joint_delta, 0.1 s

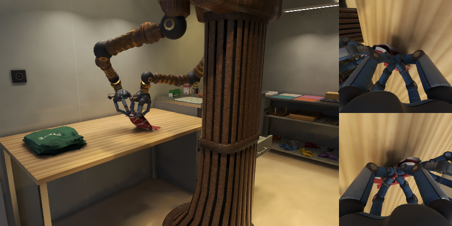R joints 21 49 -96 108 29 -94 120, 567 94 933, 34 2 -94, 77 -58 27, 8, tips 0 -15 173, 14 -2 173, 0 12 172, -12 -3 171. L joints 24 78 -113 67 111 -80 -87, 662 108 932, -45 -12 -89, 50 79 -35, 6, tips 0 14 173, 11 1 171, -2 -11 171, -10 0 171. Torso joints 495. Base. Camera -742 1118 1319, 68 -70 -22, -71 -70 0

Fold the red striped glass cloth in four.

R516512492535495480487492t500520486i470501478m500471478r528502480 L522512515545499515540494t500481487i473499480m502528479r525500480
